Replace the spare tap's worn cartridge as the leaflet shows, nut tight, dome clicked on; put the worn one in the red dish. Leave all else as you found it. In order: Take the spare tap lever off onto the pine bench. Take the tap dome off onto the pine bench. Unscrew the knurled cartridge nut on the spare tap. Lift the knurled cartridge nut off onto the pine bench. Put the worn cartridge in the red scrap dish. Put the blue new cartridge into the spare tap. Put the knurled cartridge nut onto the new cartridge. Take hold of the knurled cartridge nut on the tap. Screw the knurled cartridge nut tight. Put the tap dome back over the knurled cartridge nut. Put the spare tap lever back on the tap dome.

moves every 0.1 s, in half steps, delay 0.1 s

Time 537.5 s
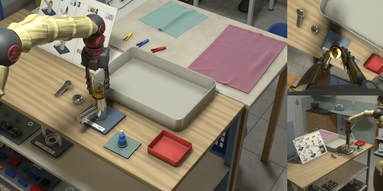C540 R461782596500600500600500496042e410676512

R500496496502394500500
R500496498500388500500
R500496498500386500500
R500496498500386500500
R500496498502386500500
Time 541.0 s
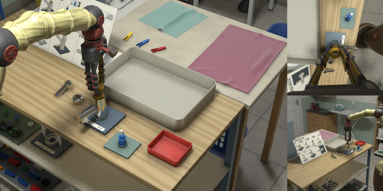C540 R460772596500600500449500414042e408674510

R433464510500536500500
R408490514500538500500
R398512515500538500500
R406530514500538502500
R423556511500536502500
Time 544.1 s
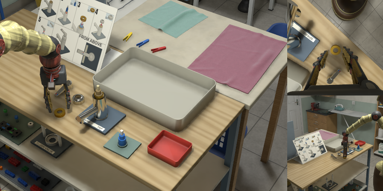C540 R420804603501600504401501489055e397677518

R533402491521528494500
R539408490523530494500
R541410490523530494500
R541410490523530494500
R543412488525530492500
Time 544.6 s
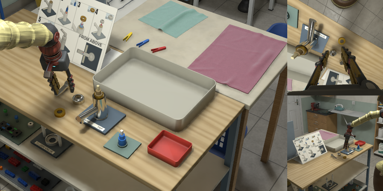C540 R430779601509597523402505517038e392668495

R551424487525530492500
R562438482523532494500
R576462479523532494500
R586478478523532492500
R591496474523530492500
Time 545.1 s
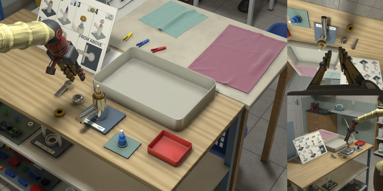C540 R445766598521590537409504541026e390666484

R587504476523528492500
R558526481517522493500
R525544490512516495500
R504546496e512504519
R498536496e512502519
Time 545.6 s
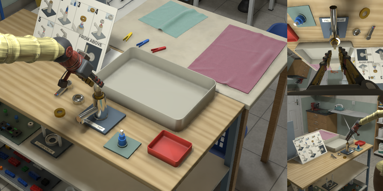C540 R460772594532583545419500558026e390666482

R500518498e509500515
Re505502509
hold
R498496496
hold
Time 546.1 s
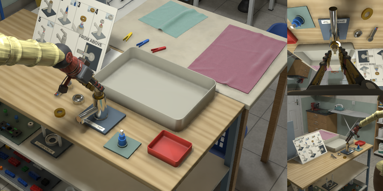C540 R460776594533583545419500558026e392667484

hold
hold
R500496498500502500474
hold
hold
hold
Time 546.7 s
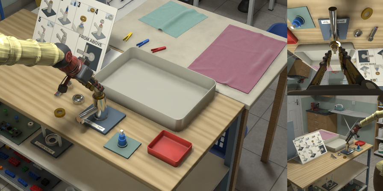C540 R459776594533583545419500559026e392667484

hold
hold
hold
hold
hold
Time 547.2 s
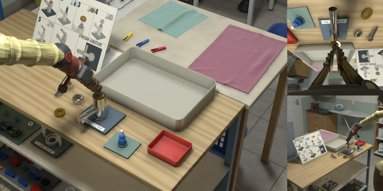C540 R459776594533583545419500559008e392667484

hold
hold
hold
R500482496
R500464496
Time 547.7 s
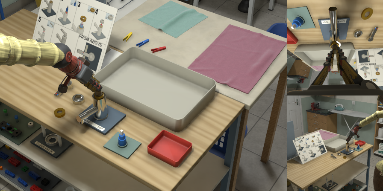C540 R459776594533583545419500559008e392667484

R498450498
R500448496
R513444489
R530444477
R558460457500502500500
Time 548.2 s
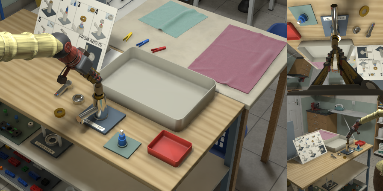C540 R461764593533583545419500559008e389665480

R584484441500504500500
R597502433500506500500
R599510431500508500500
R597516429500508498500
R595522430500508498500
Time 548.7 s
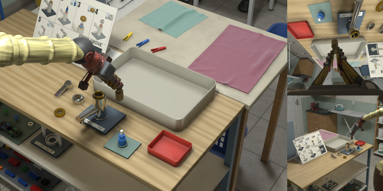C540 R483763579534583544422499562008e391665479

R595526430500508498500
R595528430498510498500
R595528430498510498500
R595528432498510498500
R595530432500508498500
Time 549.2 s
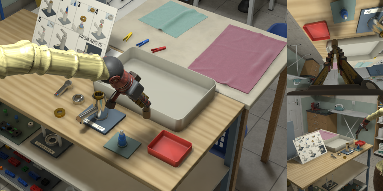C540 R507770563537583542426499567008e401667482

R588536436500508498500
R571552446500508498500
R550566462
R524564480
R507546493
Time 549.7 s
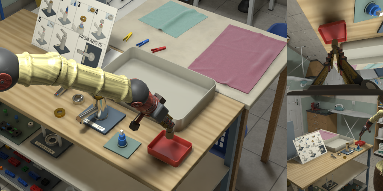C540 R526783550539583540429499571008e415672484

R496522498
hold
hold
hold
R500498500
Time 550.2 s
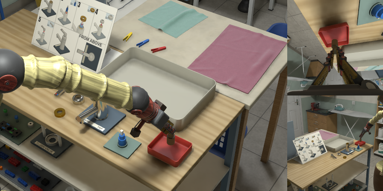C540 R526788550540583540430500571008e418674485

hold
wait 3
R496496502
hold
hold
hold
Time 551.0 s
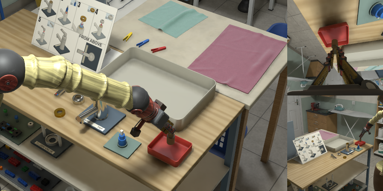C540 R526788550540583540430500571008e418674486

R498510498
R498526498
R498540498
R498542500
R498532498
